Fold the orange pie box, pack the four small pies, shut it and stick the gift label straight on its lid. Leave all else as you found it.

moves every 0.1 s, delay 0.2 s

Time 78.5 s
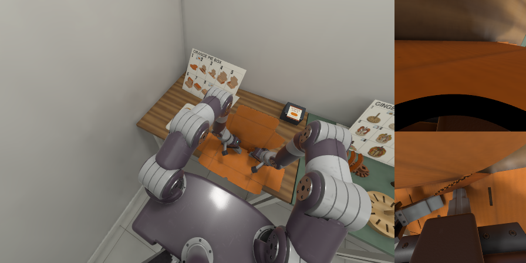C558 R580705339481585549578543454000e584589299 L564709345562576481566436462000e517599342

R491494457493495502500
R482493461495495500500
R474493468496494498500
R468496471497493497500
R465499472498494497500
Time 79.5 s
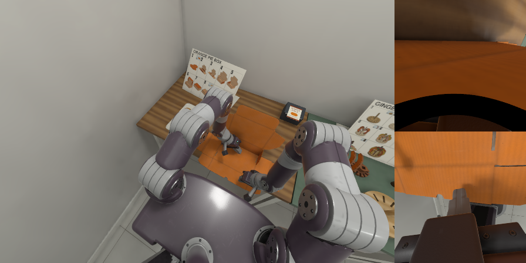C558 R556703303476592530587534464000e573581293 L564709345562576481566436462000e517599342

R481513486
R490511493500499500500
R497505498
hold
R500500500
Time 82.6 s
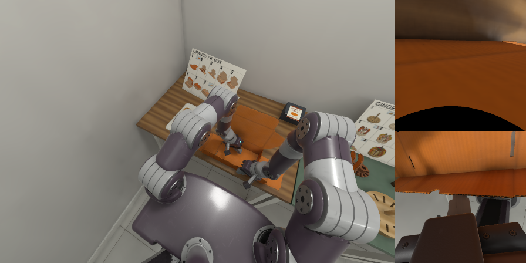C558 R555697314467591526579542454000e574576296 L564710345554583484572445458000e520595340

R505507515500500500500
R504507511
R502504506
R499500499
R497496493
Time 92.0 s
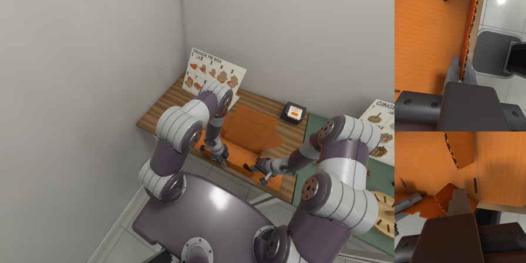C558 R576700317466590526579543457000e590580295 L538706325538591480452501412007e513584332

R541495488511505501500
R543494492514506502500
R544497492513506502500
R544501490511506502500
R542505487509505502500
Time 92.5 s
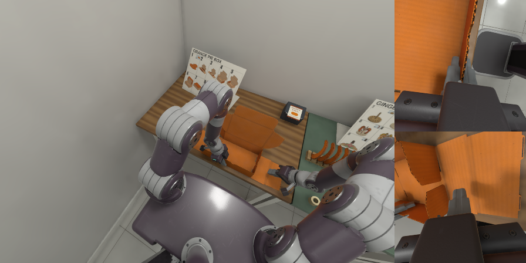C558 R600699311467582546575553459000e609582280 L538706325538591481452501412007e512584332

R539508485507504502500
R533508486505503502500
R523506490504502501500
R512503495
hold
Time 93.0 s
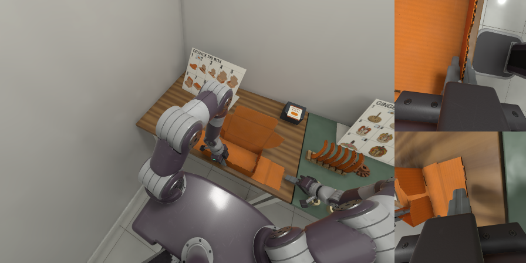C558 R621702304467573559569561462000e624592264 L538706325538591481452501412007e512584333

hold
hold
hold
hold
hold
hold
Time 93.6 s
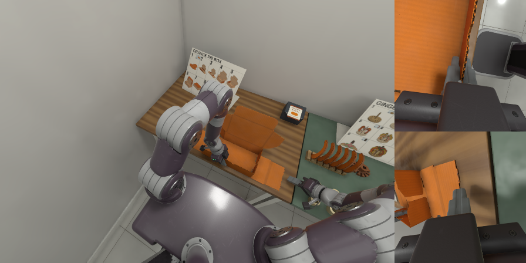C558 R623703303468573560569562462000e626594262 L538706325538591481452501412007e512584332

R499498501
hold
R499499500
hold
L499498499499500498500
L498495499498500496500
R500500501 L497493500497500494500
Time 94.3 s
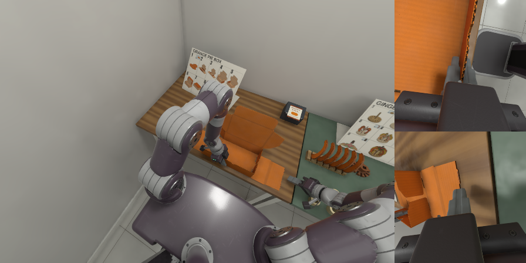C558 R623703304468573560569562462000e626594262 L538706325537591481452501412007e512584332

R504502504501501501500 L497492501496500493500
R502504506501501502500 L497492501496500494500
R495504506501500503500 L498493500496500495500
R489502507503500504500 L498495500497500496500
R484502507503500505500 L498497499498500497500
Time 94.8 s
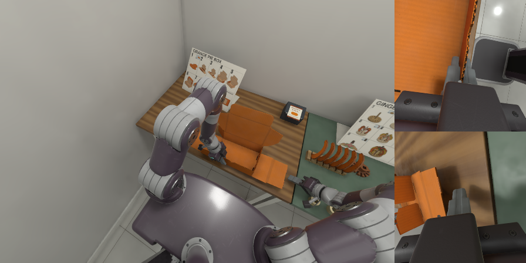C558 R625704305467572561568563462000e626596263 L537702325546586476452501412007e508584336

R484501507503500505500
R486500506502500503500
R489499504501500502500 L499501499
R495498502 L500502499500500500500
R498495501 L500503499501500502500
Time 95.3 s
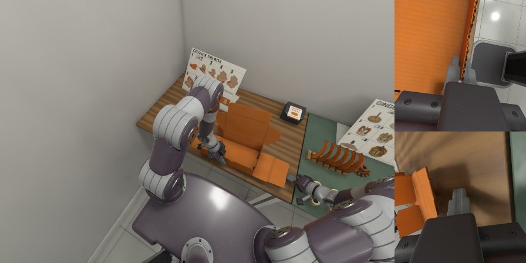C558 R618706309461566564563570466000e625600265 L537701325548584475452501412007e506583337

R497491501 L501504498501500502500
R495486502 L501505498501500503500
R493481503501501499500 L500505499502500503500
R489477506502502499500 L500504499502500503500
R484474509501502498500 L500504499501500503500
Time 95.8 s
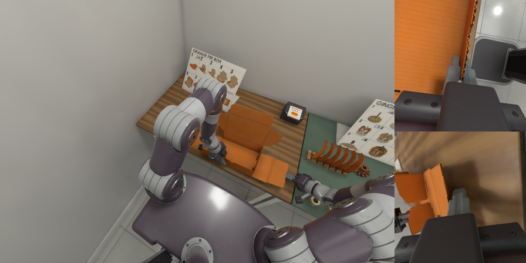C558 R616702310461566564562571466000e624597266 L537703325544587477452501412007e509584335

R479473509500502496500 L500503499501500503500
R473476506500502494500 L499502499501500503500
R471481505500502493514 L499502499501500502500
R474485508499501492510 L499501499501500501500
R478489510497501492511
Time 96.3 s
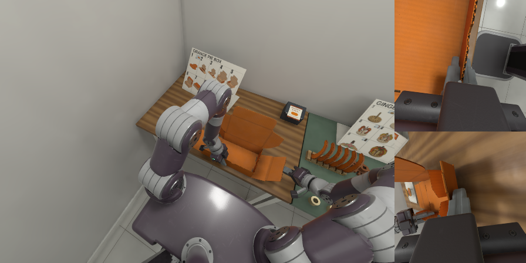C558 R606689314468568567565567464000e616582270 L537705325539590480452501412007e512584333

R480493510497501492500 L500500500
R479495510498501492514
R478497510498500494500
R479499510498499496515
R481503509498500498500
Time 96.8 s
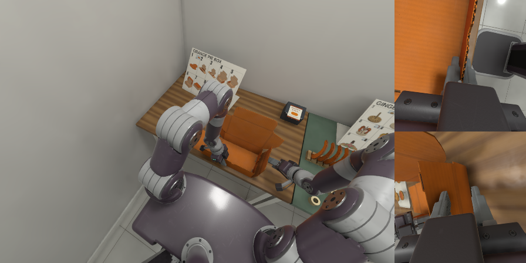C558 R594684320481574565573554459040e601572279 L538706325537591480452501412007e513584333

R483506508499500499510
R486508506
R488508506
R487508506501499501500
R488510505501499502500 L500500498
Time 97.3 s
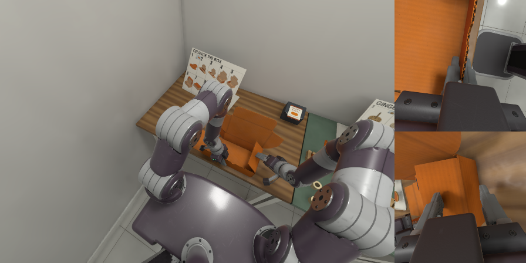C558 R585686325484577562576550458064e592573287 L538706325538590481453501412007e512584332

R493514503501500502500
R496513501
hold
hold
R500500499500500500500
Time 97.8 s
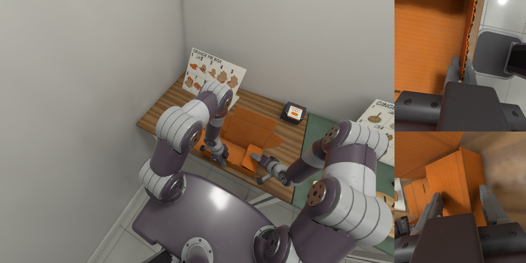C558 R580692328482575564574553459064e591580291 L538706325538591481453501412007e513584332

hold
R500500500500500499497
R500501500498499497500
R500504501496498494495
R501506501495498491500
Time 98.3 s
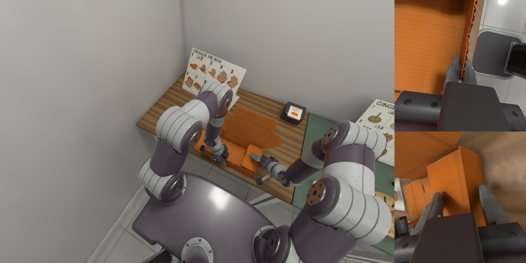C558 R580693328482575564575552459062e591581291 L538706325538591481453501412007e513584332

R502506500495499489494
R502507499495500489500
R501508498495501489500
R501509498494501489500
R502510498494500489494
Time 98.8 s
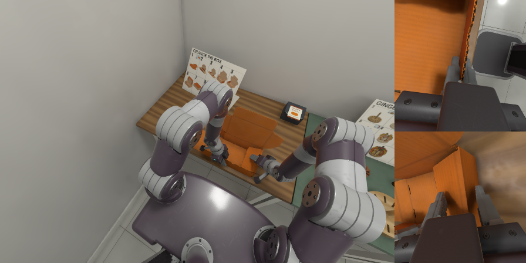C558 R581696328493582557583537457051e584580294 L538706325538591481453501412007e513584332

R503511497494500489500
R503509497495500490492
R503507498496500492500
R502504499497500494500
R501502499
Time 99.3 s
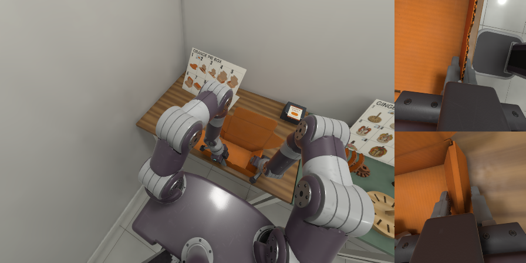C558 R582701327510587548587516454037e575582298 L538706325538591481452501412007e513584332

R500500499
hold
hold
R503502498498500496493
R506505496495500491500
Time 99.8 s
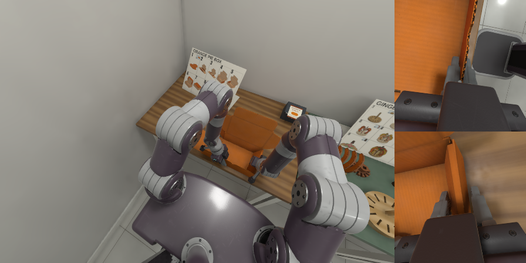C558 R582702327514588546588510454037e573583299 L538706325538591481452501412007e513584332

R509504497495500490493
R512503498497500491500
R513503498498501493493
R511502499
R508502498
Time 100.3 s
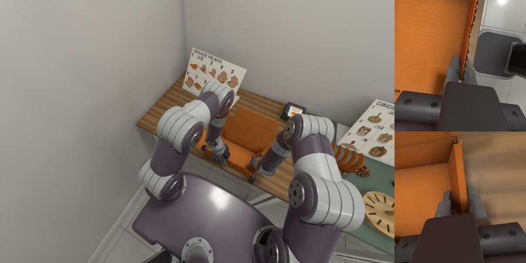C558 R585702327523588542589498455026e570583300 L540706325538590481451502413007e514584332

R507501499499501497493
hold
R505501499500501497493
hold
R504501499500501497494
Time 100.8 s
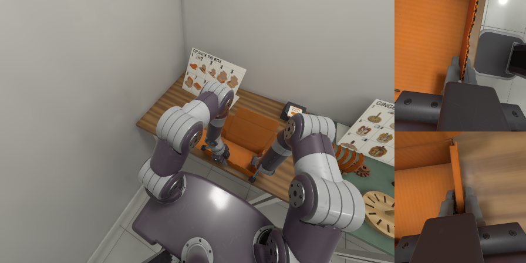C558 R585702327524588541589497454016e570582300 L539706325538591481451503413007e513584332

hold
hold
R500499499500500500500
R500499499500500500494
hold
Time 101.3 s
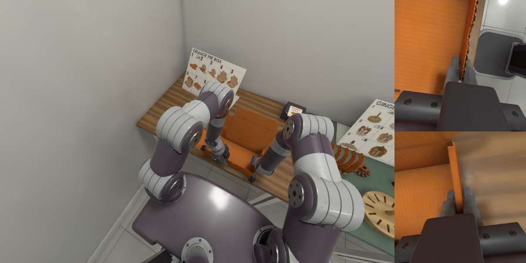C558 R585702327525588540588496453014e569583300 L539706325538591481451502413007e513584332

hold
R500499499500500500500
hold
hold
hold
R500499499500500500500
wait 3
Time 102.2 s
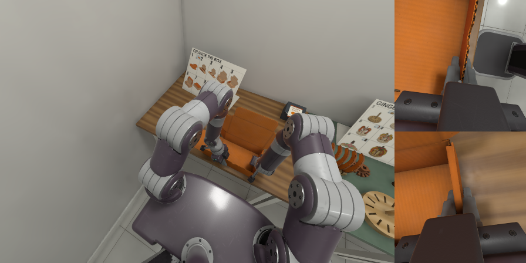C558 R584702327524588541588498452013e569582300 L538706325538590481452502413007e513584332

hold
R500499499500500499517
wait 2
R500499500500499500500
R501502500500499499500
R503507500500499497500
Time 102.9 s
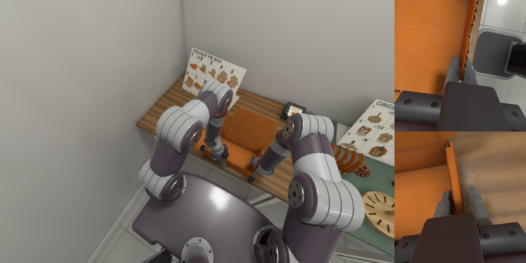C558 R584702327525588541588498452030e569582300 L538706325538591481452502412007e513584332

R503509500500499497500
R503507499499500498493
R503504498499500499500
R503502498500500499495
hold
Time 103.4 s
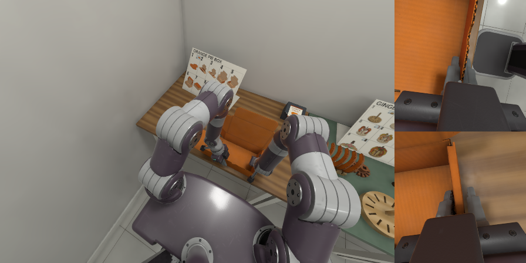C558 R585704327526587541588495454025e569585301 L539706325538591481452502412007e513584332

R502502498499500499493
R502500498
R502498498500500499494
R502497498
R502496499500500499494
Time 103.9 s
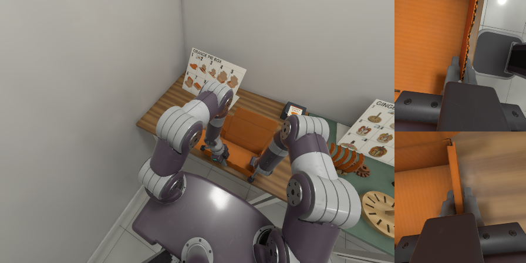C558 R585704327526587541589495454015e569585301 L538706325538590481452502413007e513584332

R502495499
R502496498500500499495
hold
hold
hold
hold
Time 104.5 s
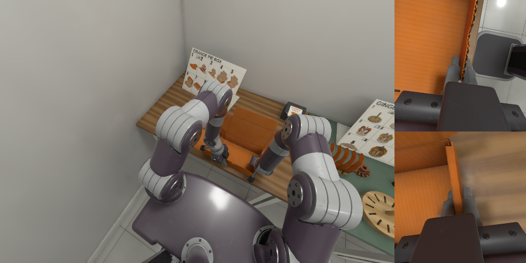C558 R585703327526587541588496453013e569584301 L539705325540590480452502413007e512584332

R501501499499499498508
R500504499499499497500
R500506499499500497500
R500507499499500498508
R500509499499500498500
R500510499498499498508
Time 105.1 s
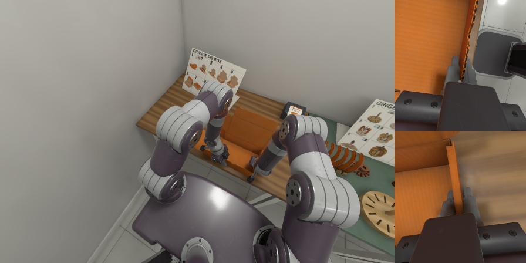C558 R585704327527587540588494453015e568585302 L538706325538591481452502412007e513584332

R501510499498499497500
R501510499499500497508
hold
hold
hold
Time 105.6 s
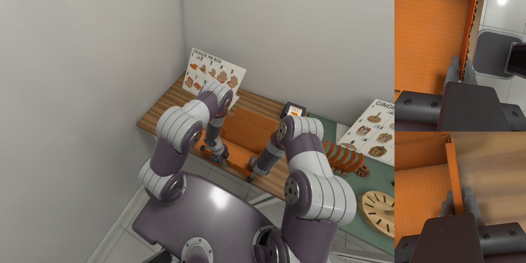C558 R585706328529587539588492454017e568587303 L538706325538590481452502412007e513584333

hold
hold
hold
hold
L500500500500500500500
hold
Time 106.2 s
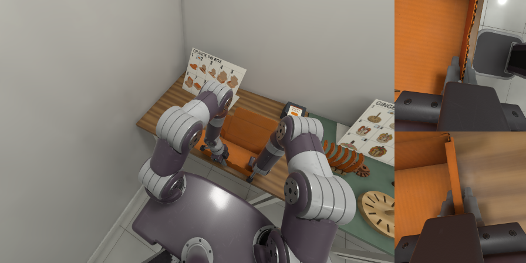C558 R585707328528588539588492454017e568587303 L538706325538590481452502412007e513584333

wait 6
L500500500500500500500
hold
hold
hold
R500504500501500498515 L500500500500500500523
R500501500501500498510
R500499500
R500496500502500499500 L500497499
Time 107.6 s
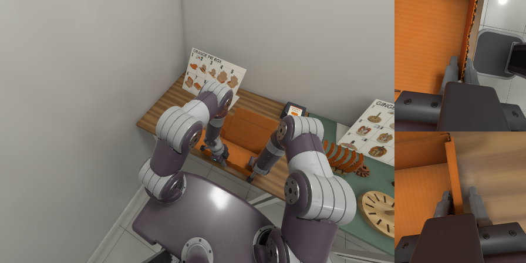C558 R585707327528588538588492454031e568587303 L538706325538591481452502412027e513584332

R499493499502500501500 L498489499498498501500
R497491497502500504500 L496479500497495501500
R496490497502500505500 L495468500497493502500
R497492497502500505482 L495462501497491502500
L491468501495488502500
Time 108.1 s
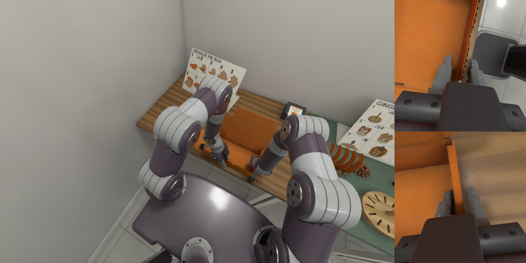C558 R584703327525588540589496454027e568584301 L537699325538590481456499410030e511580331

L488478500493484503500
R499500500 L486489500492480503500
L485497500491477503500
R499500499500500500495 L484500499490476504500
L483500499491476504470
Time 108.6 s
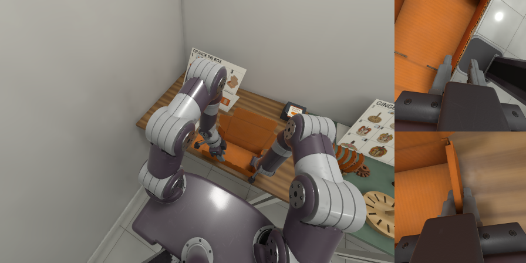C558 R584702326522588542589500454013e570582300 L531686326539590482486487402030e505565330

L483501499491476503500
L483502498491476503500
L484502499491476504500
L484503500491476504500
L482509502491477504500
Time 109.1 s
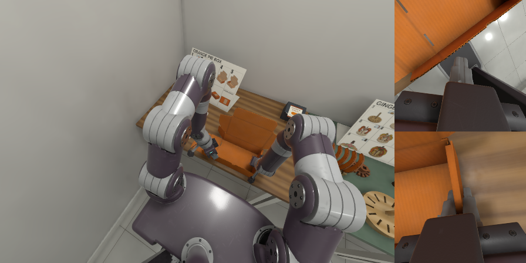C558 R584702326522588542588500453013e570582300 L522687326541590485533470410000e498566334

L480515504491477503500
R500499499500500500500 L479522507491476503500
L479525507491477503500
L483522507492481503500
L487517505495486502500
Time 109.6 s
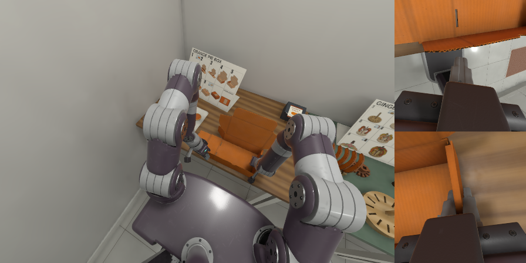C558 R584702326522588542589500453013e570582299 L512695329542590488570459441000e490573342

L493509502498493501500
hold
hold
hold
hold
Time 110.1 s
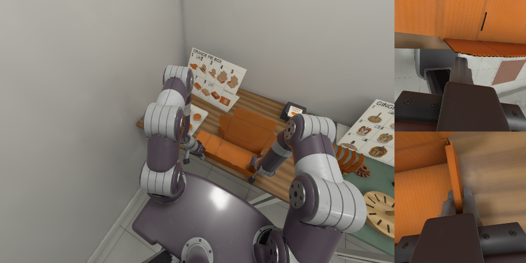C558 R584702326522588542588500453013e570582299 L507702331542590489580457457000e484581347

hold
R501500499
R501500498
hold
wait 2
L504499506
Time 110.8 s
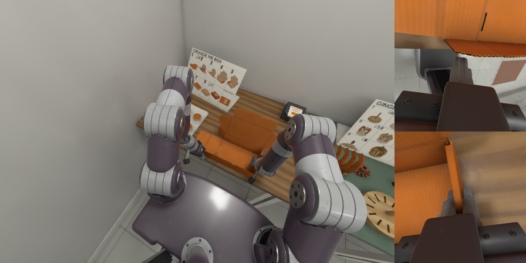C558 R584702326522588542588500453013e570582299 L507702331542590489580457457000e484581347

L508499514499499501500
L514499519
L520499522
L526499518
L531498512
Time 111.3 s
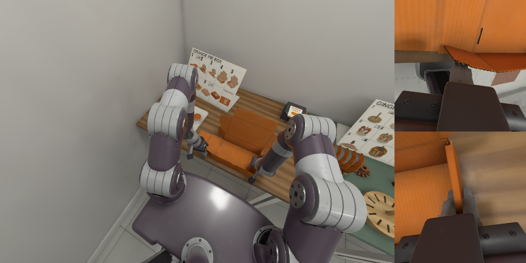C558 R584702326522588542588500453013e570582299 L512702338541590488581458458000e488580348

L533497509
L533497508
L530498498499501500500
L526499485497502501500
L519500475495502502500
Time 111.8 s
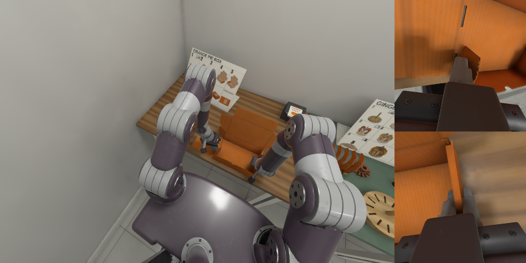C558 R584702326523588541588500453013e570582299 L529701344541591488581458458000e501579346

L511500469495502502500
L505499472
L502498478
L501498488
L500499498
